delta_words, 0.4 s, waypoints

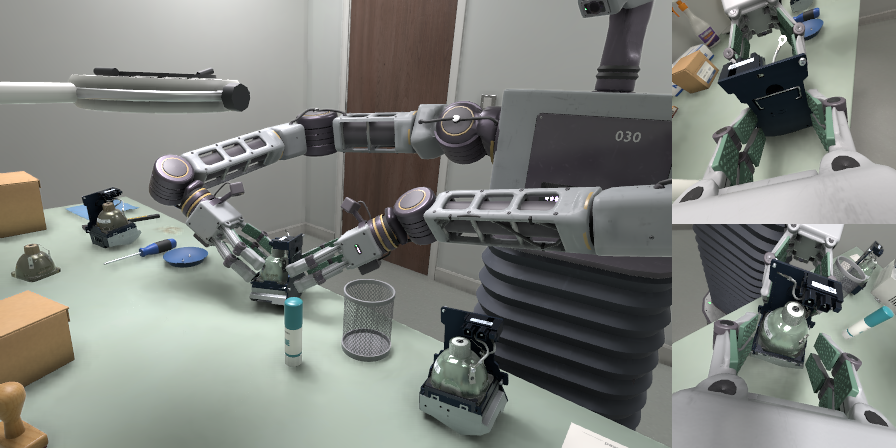R -129 325 752, 77 58 -26, -23 -12 -96, 74. L -43 331 732, -84 52 15, 24 11 96, 65. Camera 397, 1 31 95, 100 -3 0

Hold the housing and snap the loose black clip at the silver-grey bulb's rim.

R left 20 up 22 away 7 tipaway 1 tipleft 3 L down 1 tipaway 0 close 10
